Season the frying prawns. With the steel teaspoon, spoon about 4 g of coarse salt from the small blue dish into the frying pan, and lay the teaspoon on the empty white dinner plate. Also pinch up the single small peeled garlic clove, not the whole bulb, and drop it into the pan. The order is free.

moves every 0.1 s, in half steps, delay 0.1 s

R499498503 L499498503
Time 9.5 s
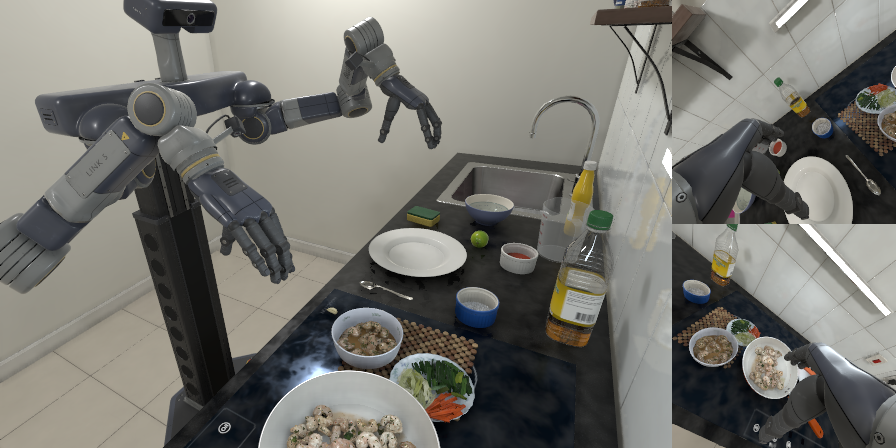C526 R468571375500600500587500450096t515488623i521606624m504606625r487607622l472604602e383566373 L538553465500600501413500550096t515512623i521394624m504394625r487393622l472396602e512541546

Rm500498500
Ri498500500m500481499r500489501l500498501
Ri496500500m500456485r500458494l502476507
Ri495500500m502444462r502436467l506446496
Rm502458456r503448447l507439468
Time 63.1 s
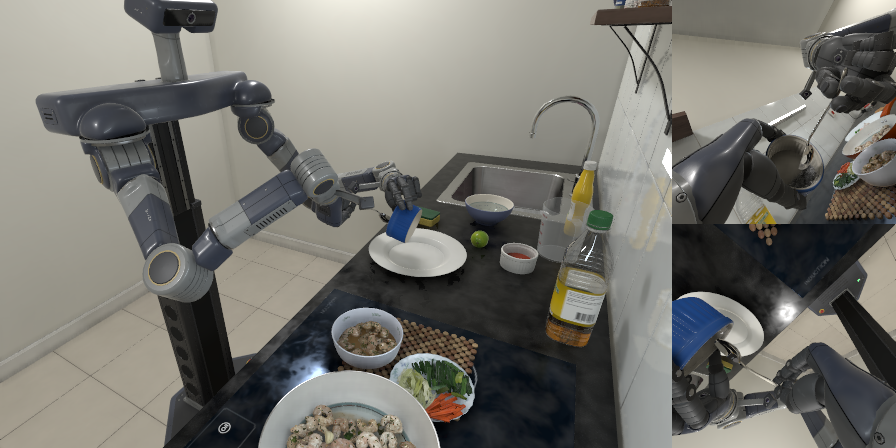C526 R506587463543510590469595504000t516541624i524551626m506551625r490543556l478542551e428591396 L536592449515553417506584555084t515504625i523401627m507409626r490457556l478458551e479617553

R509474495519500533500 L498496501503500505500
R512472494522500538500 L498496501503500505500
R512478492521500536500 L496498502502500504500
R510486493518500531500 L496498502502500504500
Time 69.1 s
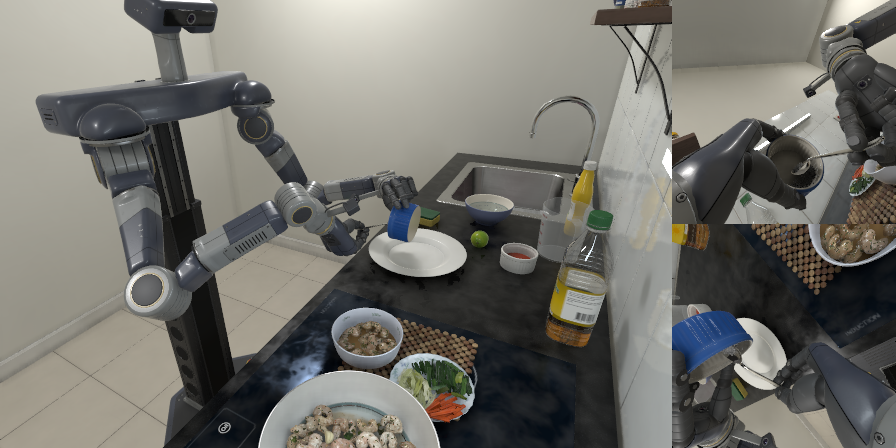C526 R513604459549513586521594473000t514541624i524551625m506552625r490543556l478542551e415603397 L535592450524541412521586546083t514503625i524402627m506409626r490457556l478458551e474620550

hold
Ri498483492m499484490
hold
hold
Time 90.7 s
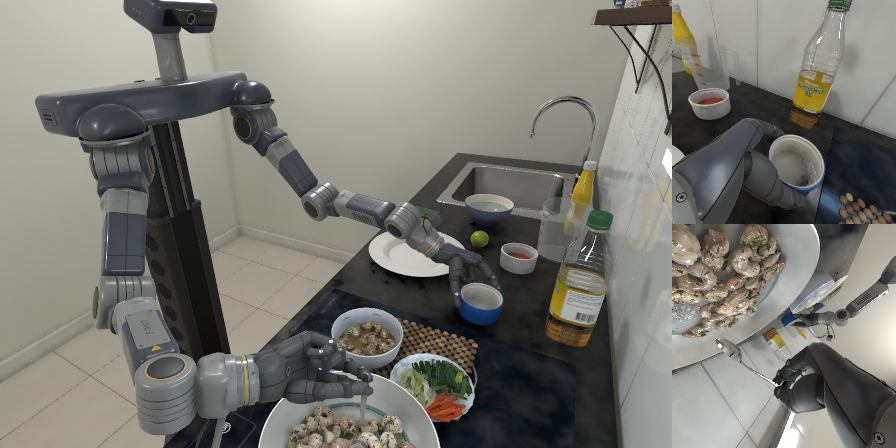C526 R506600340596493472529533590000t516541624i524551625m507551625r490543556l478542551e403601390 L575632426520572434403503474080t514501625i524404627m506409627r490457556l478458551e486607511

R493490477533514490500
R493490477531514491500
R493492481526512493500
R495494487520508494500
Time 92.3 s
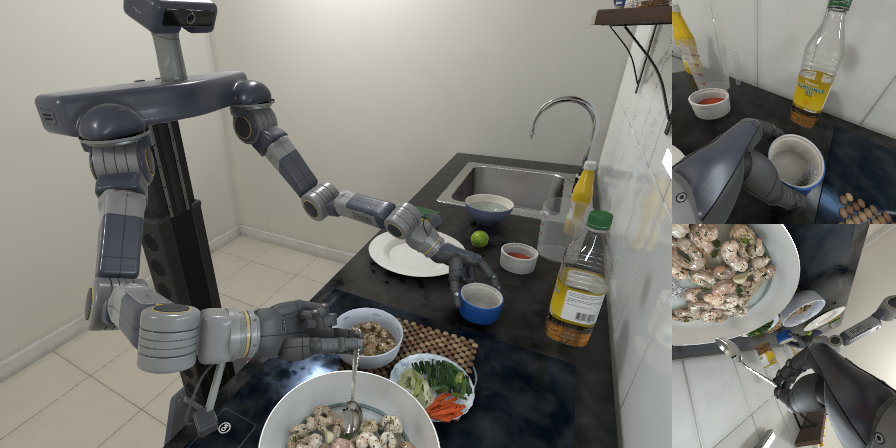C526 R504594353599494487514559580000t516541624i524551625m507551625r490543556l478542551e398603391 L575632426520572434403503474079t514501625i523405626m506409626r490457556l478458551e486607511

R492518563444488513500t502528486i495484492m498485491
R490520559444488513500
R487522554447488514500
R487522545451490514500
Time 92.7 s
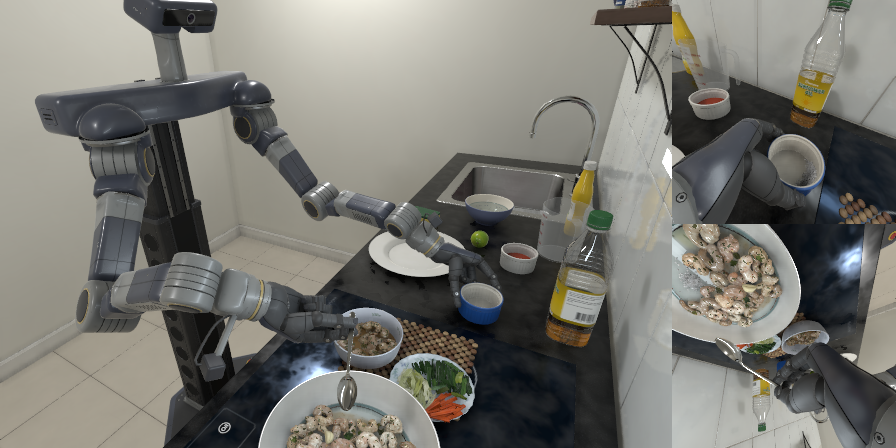C526 R502598368600503499498590544000t515541624i524551625m507551625r490543556l478542551e393606392 L575632426520572434403503474079t514501625i523405626m506409626r490457556l478458551e486607511

R490518532461492511500
R493512522472494508500e498508505
R495506512486498503500
hold
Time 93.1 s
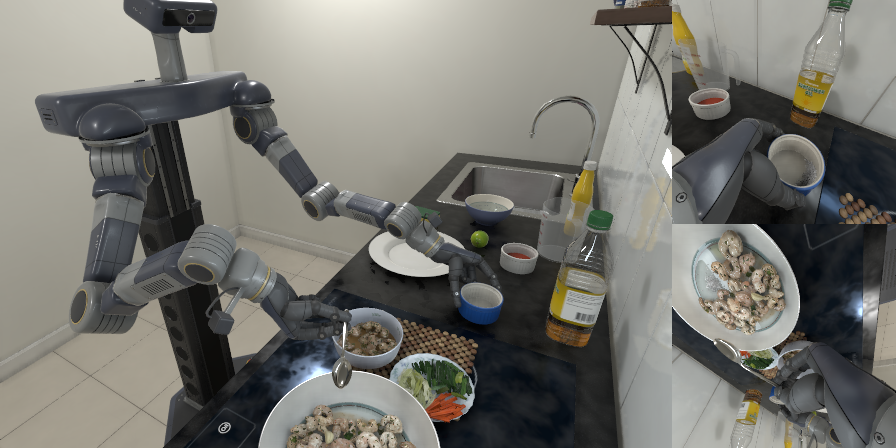C526 R500603375599511503489598515000t515541624i524551625m507551625r490543556l478542551e390608394 L575632426520572434403503474079t514501625i523405626m506409626r490457556l478458551e486607511

hold
hold
R498496519499496503500 L497504504
R499494537499492507500 L497510504
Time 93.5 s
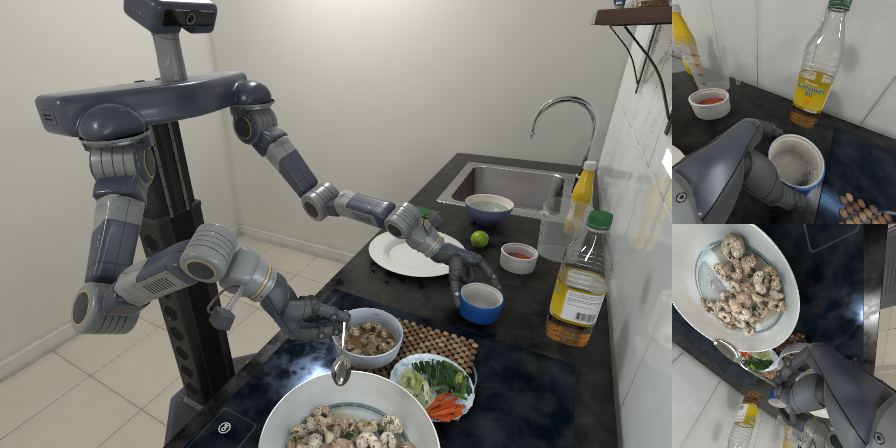C526 R500603376599512503488598513000t515541624i524551625m507551625r490543556l478542551e390608394 L575632426520572434403503474079t514501625i523405626m506409626r490457556l478458551e486607511

R499492546499488507500 L497512504t500483501i500504501m500512499
R500492547497488508500 L500510504
R501492549498488510500 L498510505
R499492550498488510500 L497510504t500487501i500504501m500509499
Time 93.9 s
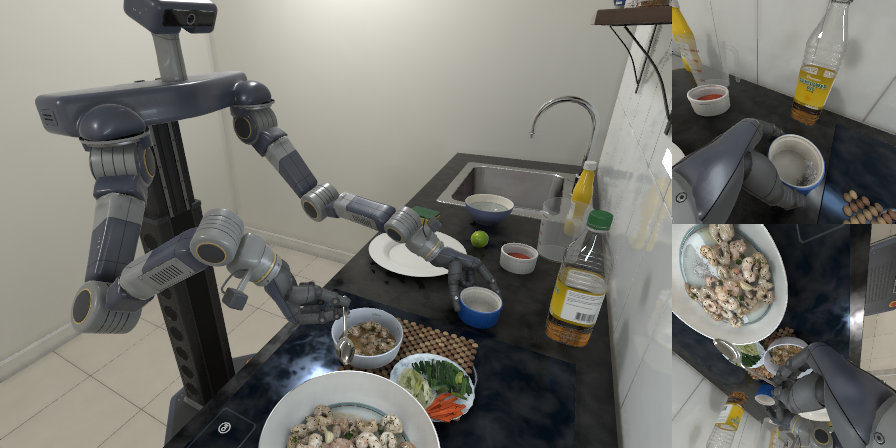C526 R500602386598518511481598511000t515541624i524551625m507552625r490543556l478542551e392607393 L575635426520572434403503474080t514501625i523404626m506409626r490457556l478458551e485607511

R499492550497488508500 Lt500496501i500501500m500503500
R501492549497488508500 Lt500501500i500499500m500499500
R502494548498488510500 Lt500502500i500498500m500498500
R502494548498488510500 Lt499503500i500499501m500497500
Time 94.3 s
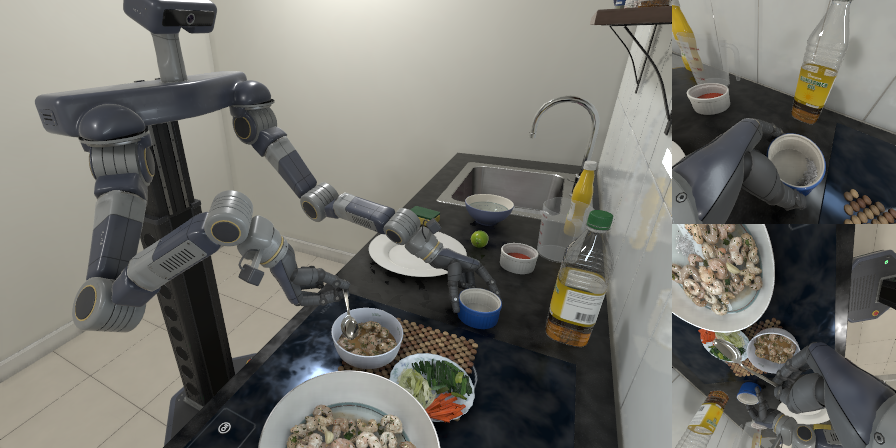C526 R500601396595525519474596507000t515541624i524551625m507552625r490543556l478542551e395604391 L575636426520572433403503474083t515503625i523403626m506408626r490457556l478458551e485608511

R502494548497488508500 Lt500504500i500496500m500496500
R503494550497488508500 Lt500506499i500494499m500487500r500501502l500500503
R503494550498488510500 Lt501505498i500494498m500488499r500502506l500501503
R505494549497490511500 L498496505t501504499r500501504l501502506
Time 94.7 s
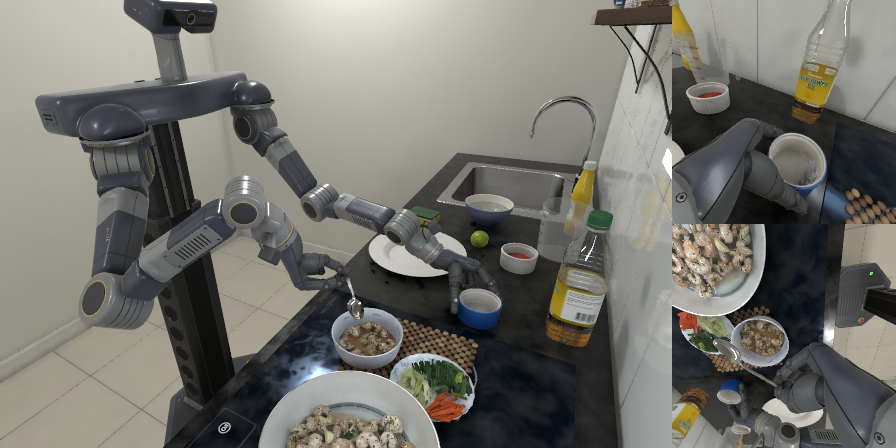C526 R501600407591531527466594503000t515541624i524551625m507552625r490543556l478542551e400601389 L575636426520572434403503474095t514508624i523398626m506399626r490458557l478459552e485608511

R505494549497490511500 L495482516i500497499l500501504
R506494551497488511500 L490466532t500502500r500502503l500500503
R509496556497486511500 L487454545r500502504l500500502
R510496562496486513500 L486448550e500514534
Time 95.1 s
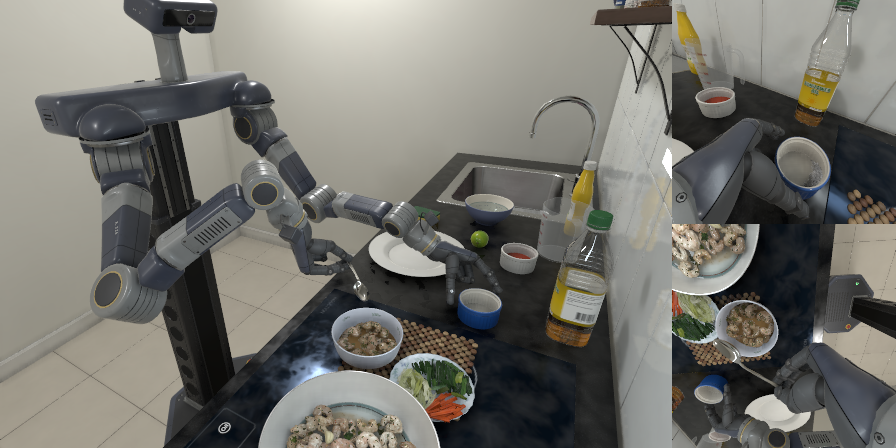C526 R502600418585540534459591498000t515541624i524551625m507552625r490543556l478542551e408596388 L573631431520572434403503474096t515512623i524394624m506394625r490460562l478460557e484610514

R513496565495486516500 L487446554503504501500r500500502
R514496567495486516500e563474517 L490446559505506502500l500500501
R516498566494488514500 L493438569513510503500r500499501
R518498565494488514500t504528486 L496430579517516502500
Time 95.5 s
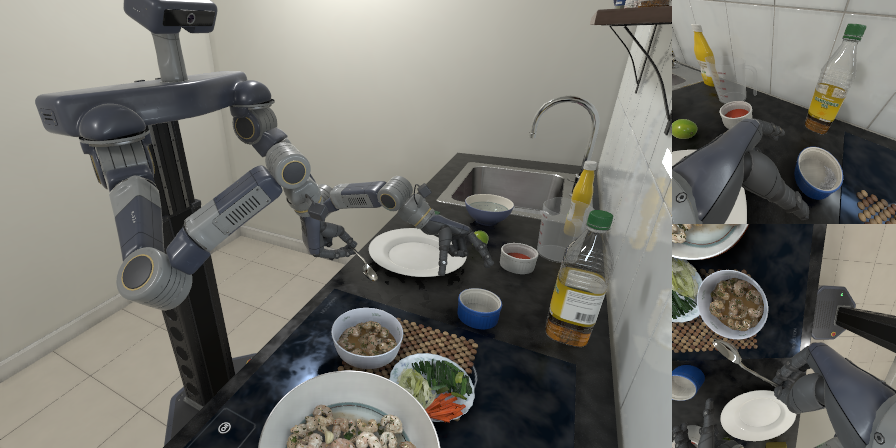C526 R505600432576551541449585490000t515541624i524551625m507552625r490543556l478542551e420590390 L571620443518574435403503477096t515512623i524394624m506394625r490460565l478460559e484613521

R517498563495486516500 L497426585517518502500l501501501
R518498565495486516500e560454525 L498428587520518503500
R518500565493486517500e559446526 L498428587522518502500
R519500562493488517500 L498426587520518503500
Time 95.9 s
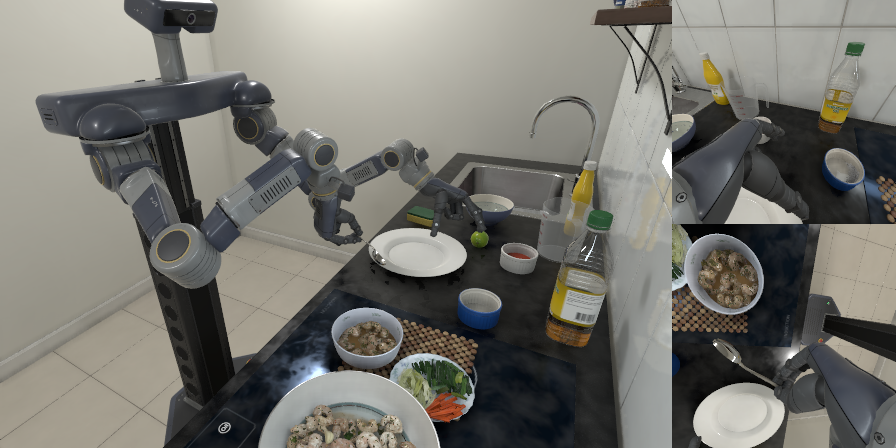C526 R509600447565561545440578480000t515541624i525551625m507551625r490543556l478542551e433582395 L570605462508583445401503490096t515512623i524394624m506394625r490460566l479461560e489610528

R519500562495488516500 L497430589520518503500
R520500564494486514500e552458548 L495434590522518502500
R519500562494488514500e551450550 L494438593523518501500
R521504561494488514500e546460559 L492442594522518500500
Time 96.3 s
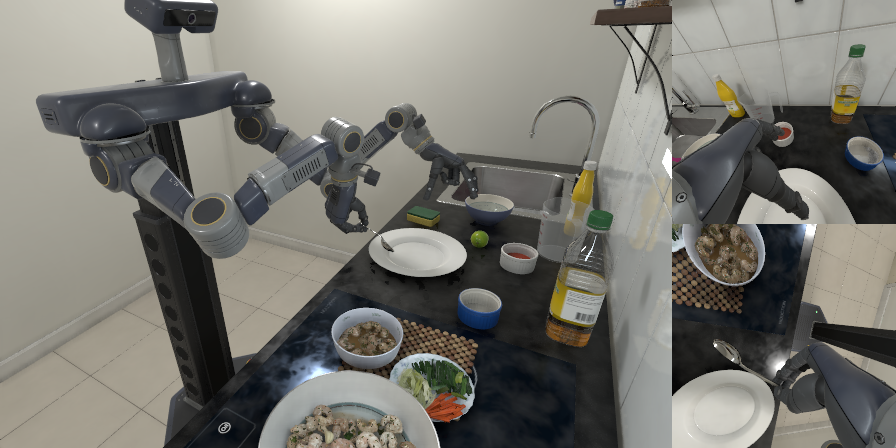C526 R514601461552571548433568470000t515541624i525551625m507551625r490543556l478542551e445572404 L570591482500591458400502504096t515512623i524394624m506394625r490460566l479461560e497602535

R520510560496490513500 L492448597521516498500
R520514557497492511500 L491452599521516498500
R519520551497492508500 L489458600523516497500
R519522544497494506500 L486462599523516497500
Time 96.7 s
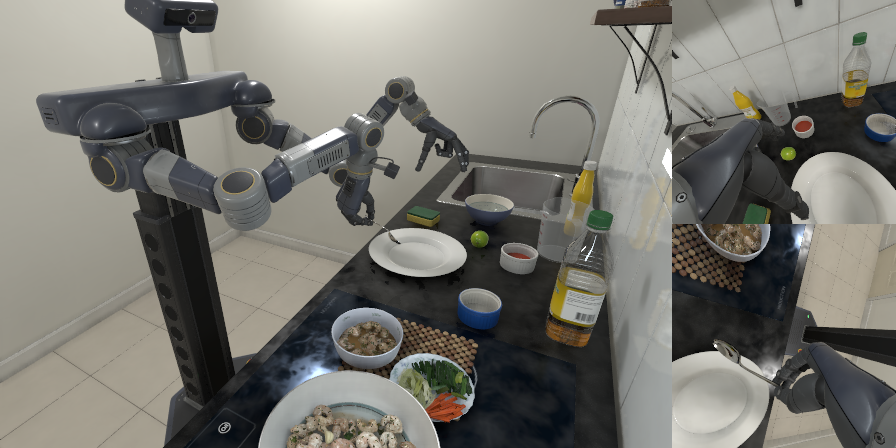C526 R518604474541577549429560463000t515541624i525551625m507552625r490543556l478542551e454566418 L568580504497596474401502516096t515512623i524394624m506394625r490460566l479461560e503594545

R518526538497496504500 L484464600522516495500e507468557
R517528536 L486466599522516495500
R516532535498498501500 L487470592521514496500
R516532530 L488474581519512497500
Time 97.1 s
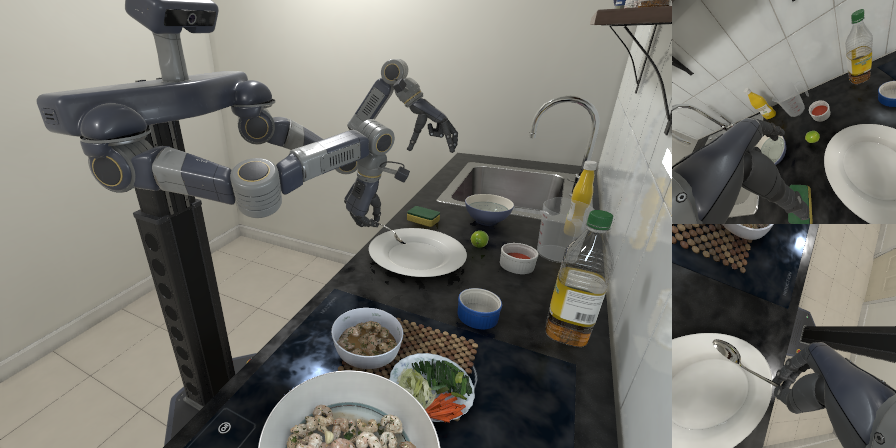C526 R523610483537579549429558460000t515541624i525551625m507552625r490543556l478542551e459565430 L566573527498600491404501528096t515512623i524394624m506394625r490460566l479461560e504587557

R512526523500500500500 L490480559514508497500
R507518514 L494486537508506498500
R503510505 L495492516504502498500
L496496502502500499500
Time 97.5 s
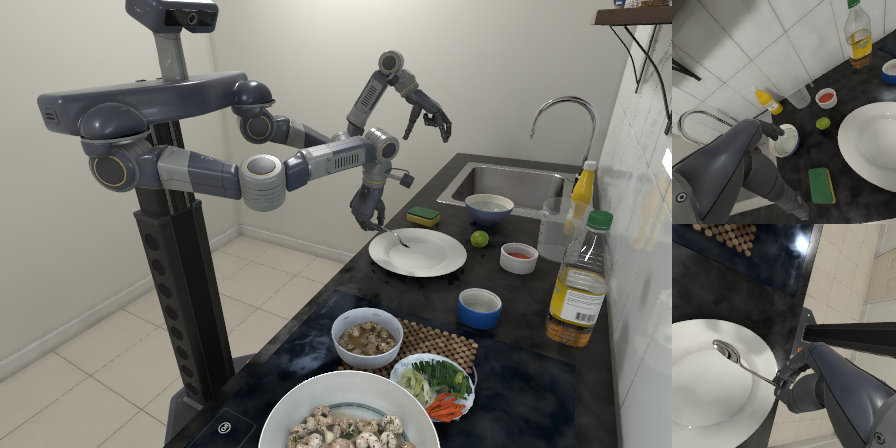C526 R526616487536580549428557460000t515541624i525551625m507552625r490543556l478542551e460565438 L565569539500600499406500534096t515512623i524394624m506394625r490460566l479461560e504583564

hold
hold
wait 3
R495498498 L495500498
R494496497 L494500497
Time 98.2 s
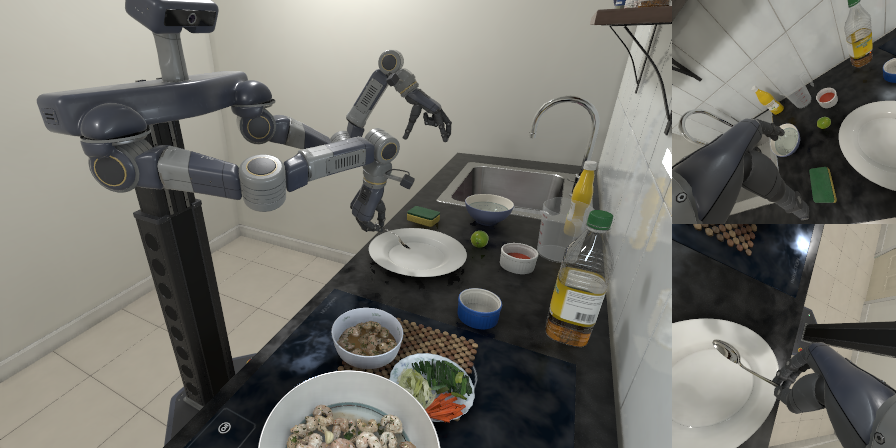C526 R526616487536580549428557460000t515541624i525551625m507552625r490543556l478542551e460565438 L565569539500600500406500534096t515512623i524394624m506394625r490460566l479461560e504583564

hold
hold
hold
R501518502
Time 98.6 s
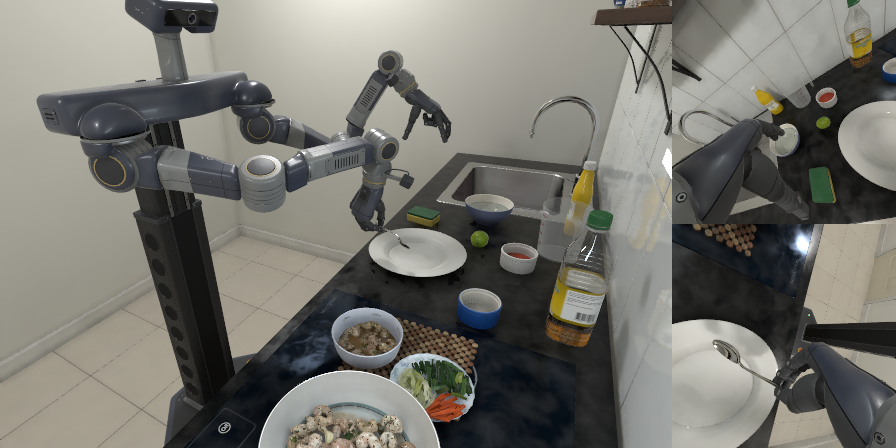C526 R526616487536579549428557460000t515541624i525551625m507552625r490543556l478542551e460566438 L565570539500600500406500534096t515512623i524394624m506394625r490460566l479461560e503583564

R507538505503500501500
R508548507
R505548506503500501500
R502538504
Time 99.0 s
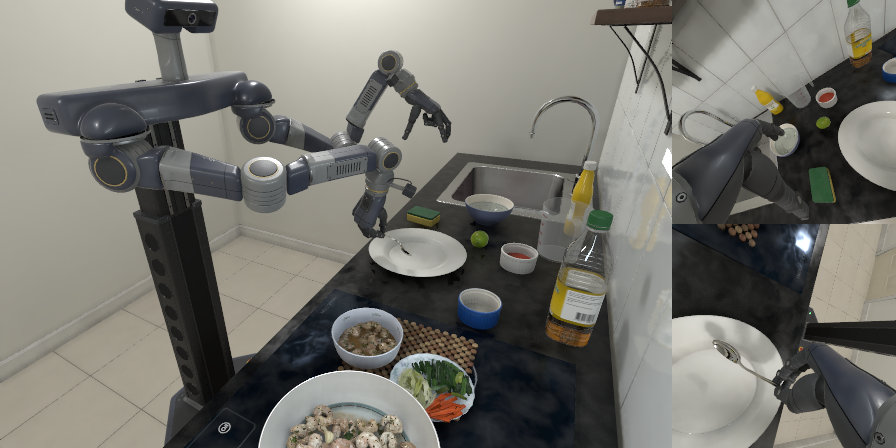C526 R528623488536579550428557461000t515541624i525551625m507552625r490543556l478542551e460568441 L565570539500600500406500534096t515512623i524394624m506394625r490460566l479461560e503583564

R501524502
R500518500500500500500
R498516501t503522490i496488494m498488493
Rt501508498i498496499m499496498
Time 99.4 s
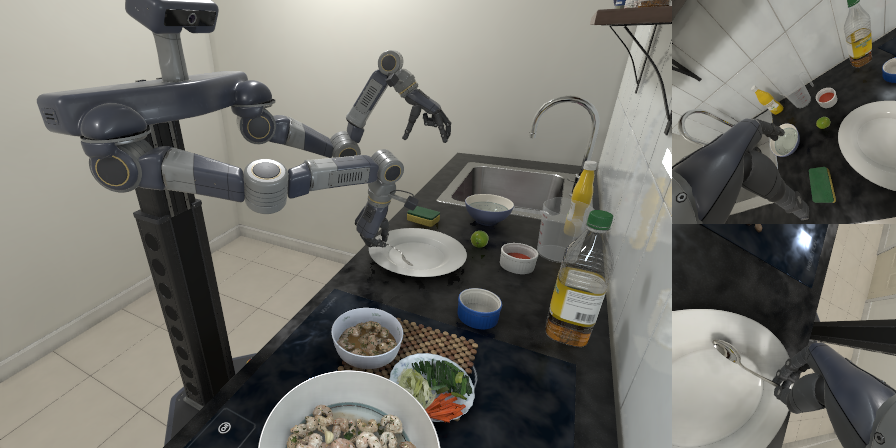C526 R529630489535579550428557461000t515541624i525551625m507552625r490543556l478542551e460570445 L565570539500600500406500534096t515512623i524394624m506394625r490460566l479461560e503583564

Rt500499500i500501500m501501500
Rt500498500i500502500m503502500
Rt500497500i500503500m501503500
Rt500496500i500505500m500504500
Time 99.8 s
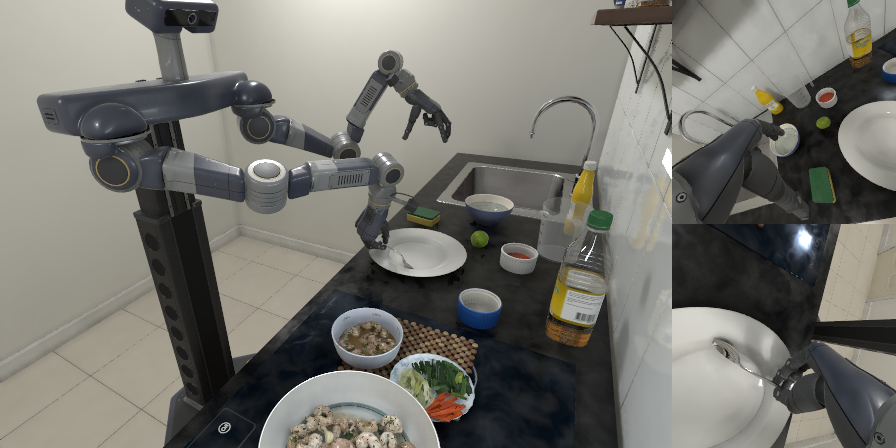C526 R529631489535579550428557461000t516538624i525553626m506553626r490543556l478542551e460570446 L565570539500600500406500534096t515512623i524394624m506394625r490460566l479461560e503583564

Rt500492500i500509500m500510500r500500503l500499504
Rt499494500i500508500m500508500r500499504l500499503
Rr500498507l501498506
Ri499502500r500499504l500499503
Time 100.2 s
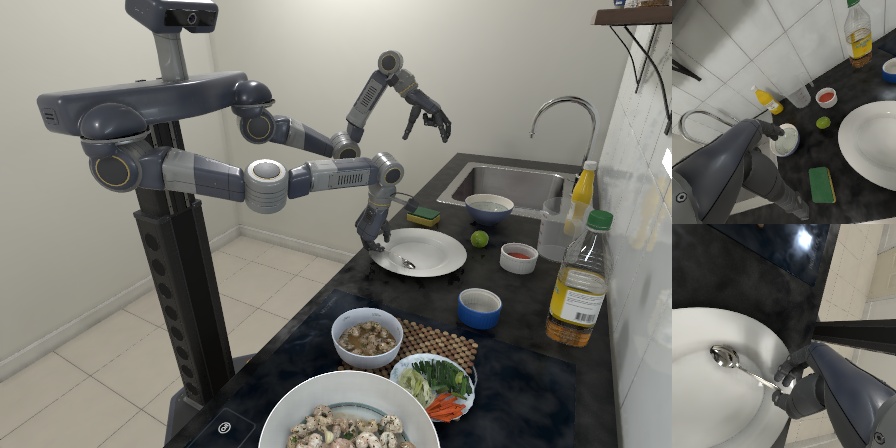C526 R529631489535579550428557461014t515532624i525561625m507562625r490542558l478541553e460570446 L565570539500600500406500534096t515512623i524394624m506394625r490460566l479461560e503583564

Rr500501504l500500503
Rr500500502l500500502
Rr500500502
Rl500500502
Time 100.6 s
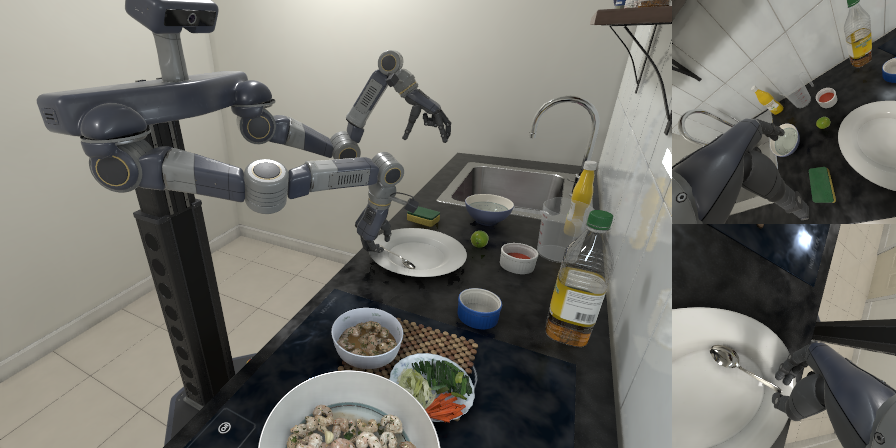C526 R529631489535579550428557461017t515530624i524563625m507563625r490541564l478540558e460570446 L565570539500600500406500534096t515512623i524394624m506394625r490460566l479461560e503583564

Rr500499501l501500501
Rt500497500i500504500m500503500r500499501l501500501
R493490495r500499501
R490480489i500503500
R488474486
R486472487t500496500i500503500m500504500
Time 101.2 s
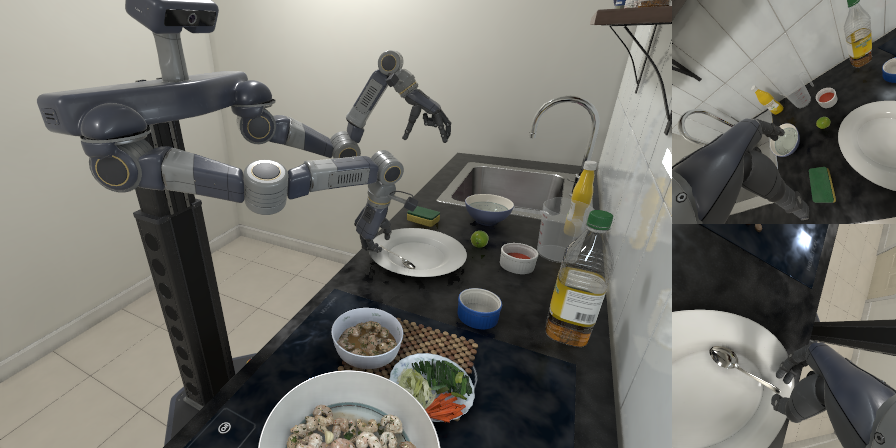C526 R528629488535579550428557461023t515528624i524566625m507566625r490540566l479539559e460570443 L565570539500600500406500534096t515512623i524394624m506394625r490460566l479461560e503583564

R485458483t500488500i500512500m500512500
R482442478t501480500i500519500m500520500
R477428473t501475500i500525500m500523500
R473422469502502499500t500474500i500526500m500526500
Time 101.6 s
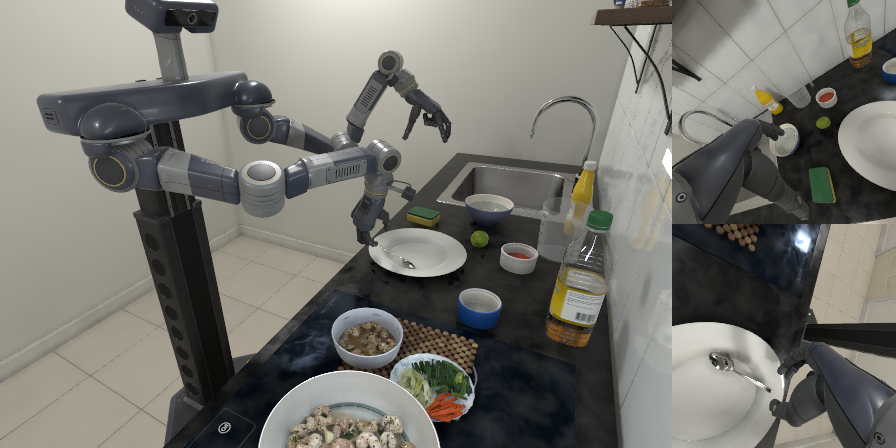C526 R526620485535579550428557461045t515517624i524577626m507577626r490540566l479539559e459568436 L565570539500600500406500534096t515512623i524394624m506394625r490460566l479461560e503583564

R463426458503504496500t500479498m500521499
R454436445503504492500e475502421
R441448434505506488500i500504499e459514404
R432460425506510486500e447504393
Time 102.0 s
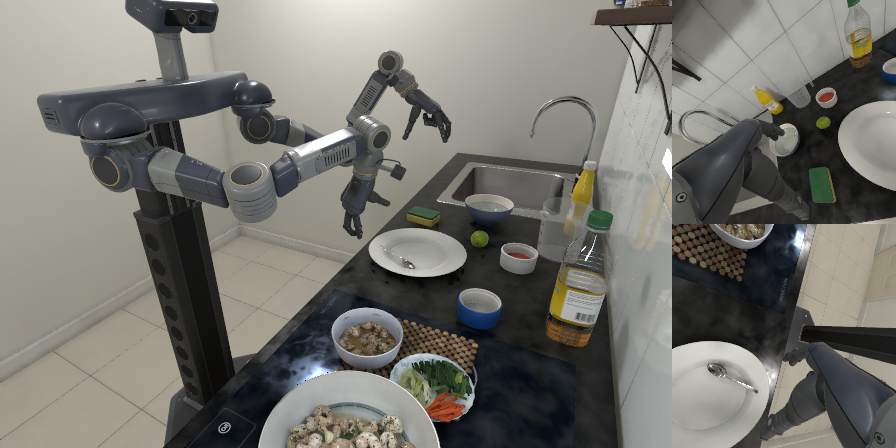C526 R519604476539577550429560463096t515489623i524602626m507604625r490540566l479539559e456565421 L565570539500600500406500534096t515512623i524394624m506394625r490460566l479461560e503583564

R428466422506510486500e432496391
R427468421505510484500t500499500e422488396
R426468423505510484500e417492410
R427468425506510486500
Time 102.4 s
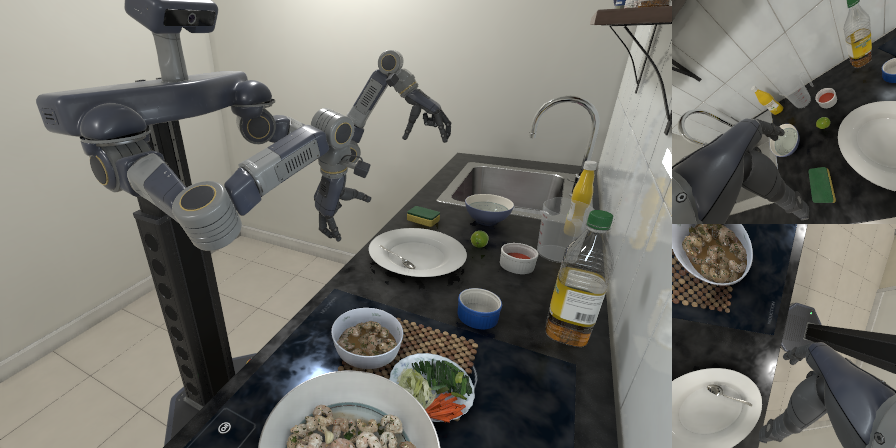C526 R505596459552569550434570472096t515488623i524606624m507606625r490540566l479539559e441565397 L565570539500600500406500534096t515512623i524394624m506394625r490460566l479461560e503583564

R433470427506510486500
R438474433504510487500
R452480451503506492500
R469486466502504495500
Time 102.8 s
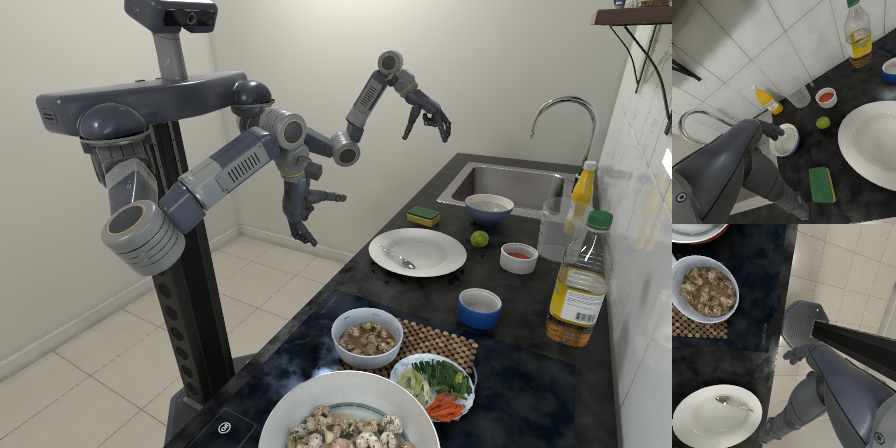C526 R491589443564561547441578479096t515488623i524606624m507606625r490540566l479539559e421567382 L565570539500600500406500534096t515512623i524394624m506394625r490460566l479461560e503583564

R485492485
hold
hold
hold
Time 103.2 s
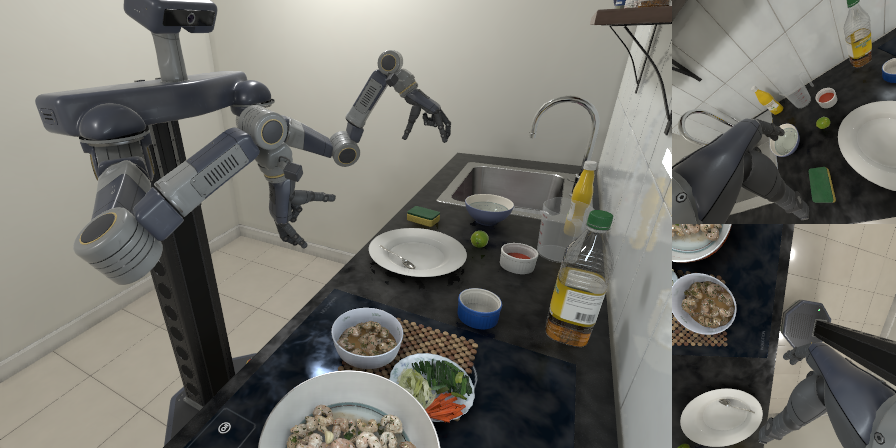C526 R487587438566559547442579481096t515488623i524606624m507606625r490540566l479539559e416568380 L565570539500600500406500534096t515512623i524394624m506394625r490460566l479461560e503583564

R497500499
hold
hold
hold
